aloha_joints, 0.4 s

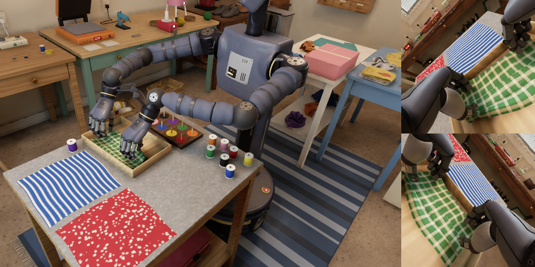R joints 68 42 -65 82 66 -60 10, 664 -208 827, 1 1 -100, 90 44 1, 30, tips 15 24 124, 21 68 125, 4 70 125, -13 68 122, -28 71 109. L joints 79 6 -84 71 44 -75 68, 654 -47 826, 1 0 -100, -100 1 -1, 33, tips 15 -22 125, 21 -69 126, 4 -70 125, -13 -70 121, -28 -74 109. Torso joints 573. Base. Camera 1101 669 1525, -61 -53 -59, -69 72 7
[1.378, 0.102, -1.461, 1.232, 0.761, -1.312, 1.183, 0.34, 0.015, -0.022, 0.125, 0.021, -0.069, 0.126, 0.004, -0.070, 0.125, -0.013, -0.070, 0.121, -0.028, -0.074, 0.109, 1.182, 0.728, -1.131, 1.425, 1.153, -1.047, 0.178, 0.31, 0.015, 0.024, 0.124, 0.021, 0.068, 0.125, 0.004, 0.070, 0.125, -0.013, 0.068, 0.122, -0.028, 0.071, 0.109, 0.573, 0.000, 0.000, 0.000]

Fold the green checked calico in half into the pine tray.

[1.373, 0.094, -1.466, 1.212, 0.742, -1.292, 1.184, 0.19, 0.015, -0.030, 0.125, 0.021, -0.061, 0.126, 0.004, -0.062, 0.125, -0.013, -0.062, 0.121, -0.028, -0.066, 0.109, 1.174, 0.721, -1.128, 1.411, 1.145, -1.021, 0.171, 0.18, 0.015, 0.032, 0.124, 0.021, 0.062, 0.125, 0.004, 0.064, 0.125, -0.013, 0.063, 0.122, -0.028, 0.064, 0.110, 0.573, 0.000, 0.000, 0.000]
